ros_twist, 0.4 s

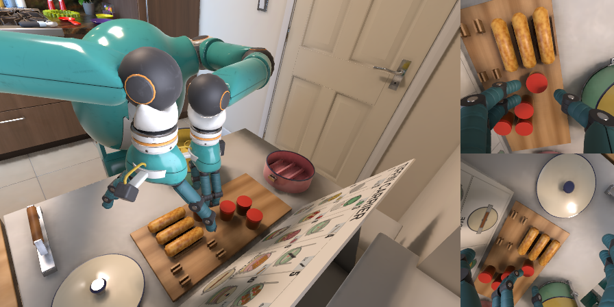R 597 -205 945, 0 -1 -100, -81 -59 0, 126, tips 0 -91 135, 12 91 136, -12 91 136. L 548 -81 887, 1 0 -100, -97 23 -1, 46, tips 0 32 146, 12 -30 147, -12 -31 147. Camera 862 -325 1283, -58 58 -57, 64 76 12

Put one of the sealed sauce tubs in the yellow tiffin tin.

right_twist: {linear: {x: 0.000, y: 0.000, z: 0.000}, angular: {x: 0.00, y: 0.00, z: 0.00}}
right_gripper: {position: 0.126}
right_thumb: {thumb_x: 0.000, thumb_y: 0.000, thumb_z: 0.000}
right_index: {index_x: 0.000, index_y: 0.000, index_z: 0.000}
right_middle: {middle_x: 0.000, middle_y: 0.000, middle_z: 0.000}
left_twist: {linear: {x: 0.001, y: 0.001, z: -0.086}, angular: {x: 0.00, y: 0.00, z: -0.02}}
left_gripper: {position: 0.046}
left_thumb: {thumb_x: 0.000, thumb_y: 0.000, thumb_z: 0.000}
left_index: {index_x: 0.000, index_y: 0.000, index_z: 0.000}
left_middle: {middle_x: 0.000, middle_y: 0.000, middle_z: 0.000}
